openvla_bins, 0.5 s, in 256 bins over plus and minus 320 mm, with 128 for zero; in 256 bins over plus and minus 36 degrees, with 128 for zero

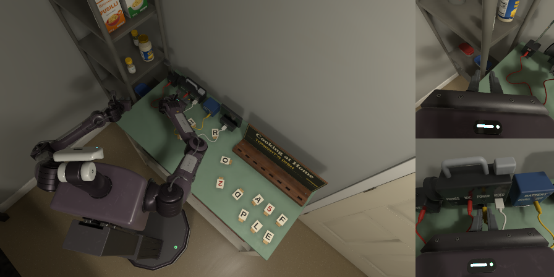R -128 -229 1534, 50 -27 82, 75 61 -26, 10. L -470 -226 1441, 1 -50 87, 100 3 1, 21. Base. Camera 1389, 2 -41 -91

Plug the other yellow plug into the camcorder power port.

129 127 129 128 128 128 1 128 128 128 128 128 128 48 128 128 128
